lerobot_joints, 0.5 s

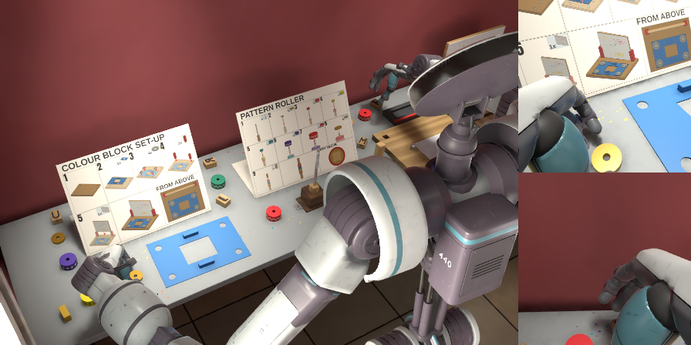R joints 66 45 -68 49 91 -33 15, 889 -467 115, 12 41 -90, 97 -26 1, 68, tips 22 14 153, 34 102 154, 9 102 155. L joints -2 38 25 83 75 -67 -22, 491 607 24, 0 -42 -91, -100 -1 0, 34, tips 23 -21 139, 23 -96 141, 9 -54 93. Torso joints 569. Base. Camera -611 717 1467, 65 -30 -70, -40 -92 2
{"right_j1.pos": 65.9, "right_j2.pos": 45.0, "right_j3.pos": -68.4, "right_j4.pos": 48.9, "right_j5.pos": 91.0, "right_j6.pos": -33.0, "right_j7.pos": 14.8, "right_grip.pos": 57, "right_thumb_x.pos": 21.6, "right_thumb_y.pos": 13.8, "right_thumb_z.pos": 153.2, "right_index_x.pos": 33.7, "right_index_y.pos": 102.1, "right_index_z.pos": 154.4, "right_middle_x.pos": 8.8, "right_middle_y.pos": 102.5, "right_middle_z.pos": 154.5, "left_j1.pos": -2.0, "left_j2.pos": 38.2, "left_j3.pos": 25.1, "left_j4.pos": 83.2, "left_j5.pos": 74.8, "left_j6.pos": -66.7, "left_j7.pos": -22.4, "left_grip.pos": 28, "left_thumb_x.pos": 23.1, "left_thumb_y.pos": -20.9, "left_thumb_z.pos": 139.1, "left_index_x.pos": 23.2, "left_index_y.pos": -95.6, "left_index_z.pos": 140.6, "left_middle_x.pos": 8.5, "left_middle_y.pos": -54.2, "left_middle_z.pos": 93.0, "t1.pos": 568.8, "forward.pos": 0.0, "left.pos": 0.0, "turn_left.pos": 0.0}

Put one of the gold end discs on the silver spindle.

{"right_j1.pos": 65.9, "right_j2.pos": 45.0, "right_j3.pos": -68.4, "right_j4.pos": 48.9, "right_j5.pos": 91.1, "right_j6.pos": -33.0, "right_j7.pos": 14.8, "right_grip.pos": 57, "right_thumb_x.pos": 21.7, "right_thumb_y.pos": 13.6, "right_thumb_z.pos": 153.2, "right_index_x.pos": 33.6, "right_index_y.pos": 102.0, "right_index_z.pos": 154.3, "right_middle_x.pos": 8.8, "right_middle_y.pos": 102.6, "right_middle_z.pos": 154.6, "left_j1.pos": -1.5, "left_j2.pos": 37.6, "left_j3.pos": 24.3, "left_j4.pos": 82.1, "left_j5.pos": 74.5, "left_j6.pos": -65.9, "left_j7.pos": -23.2, "left_grip.pos": 28, "left_thumb_x.pos": 23.0, "left_thumb_y.pos": -21.0, "left_thumb_z.pos": 139.0, "left_index_x.pos": 22.9, "left_index_y.pos": -95.9, "left_index_z.pos": 140.5, "left_middle_x.pos": 8.6, "left_middle_y.pos": -54.2, "left_middle_z.pos": 93.1, "t1.pos": 568.8, "forward.pos": 0.0, "left.pos": 0.1, "turn_left.pos": 0.0}
